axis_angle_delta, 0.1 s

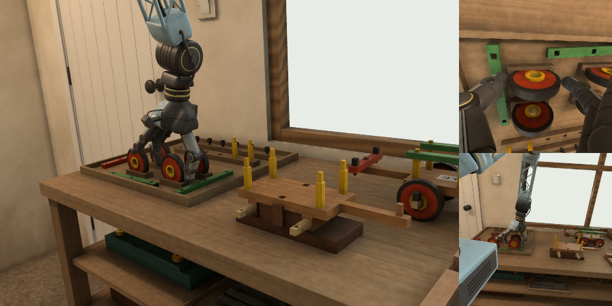R 649 8 880, -4 21 -98, -15 97 21, 88, tips 0 -57 176, 30 121 160, 0 54 178, -30 119 162. Camera 123 -890 1181, 60 76 -26, 77 -63 -6

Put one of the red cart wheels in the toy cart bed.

gripper: 8.3; thumb: 0.0 0.1 0.0; index: 0.0 0.3 -0.3; middle: 0.0 -0.5 0.0; ring: 0.0 0.5 -0.5
